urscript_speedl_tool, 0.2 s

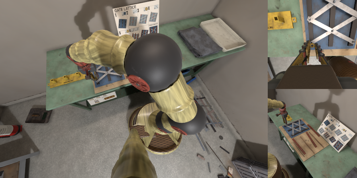R -296 613 334, -8 99 7, 95 5 31, 18. Base. Camera 710, 0 93 36, 100 0 0

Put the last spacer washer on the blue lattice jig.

speedl(in_tool([-0.001, -0.032, 0.061, -0.17, -0.23, -0.29]), a=5)
rq_move(232)
set_base([0.000, 0.000, 0.00])
